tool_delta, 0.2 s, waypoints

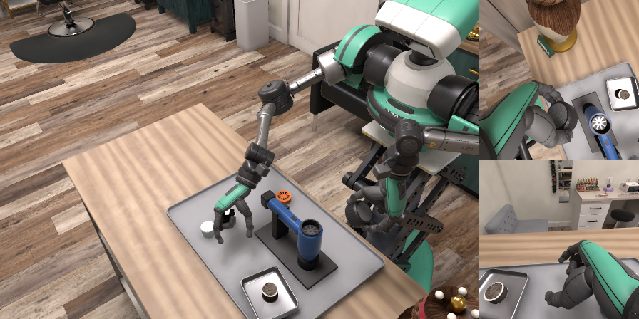R -64 860 668, 12 80 -58, -97 -2 -24, 41, tips 15 9 124, 15 85 125, 6 44 74, -10 40 66, -22 39 60. L 235 730 618, -57 76 31, -52 -63 58, 52, tips 16 -13 124, 24 -79 125, 6 -81 125, -10 -43 56, -22 -42 51. Base. Camera 957, -4 66 75, 100 6 0

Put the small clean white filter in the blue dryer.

R464517475490503514501t500500500i500500500m500500500r500500499l500500500 L500500500500500500485t501478496i499510498m500511497r500500500l500500500 B500500500
